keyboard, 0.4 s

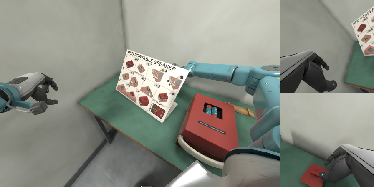R 212 414 630, -54 81 24, 40 0 92, 12, tips 15 27 124, 15 66 126, 6 43 75. L -316 241 253, -11 91 41, 26 42 -87, 23, tips 15 -20 124, 15 -73 125, 6 -43 74. Base. Head -29 43. Camera 482, 0 68 73, 100 0 0

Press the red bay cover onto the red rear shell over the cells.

R> a4 f18 w3 e1 L> x1
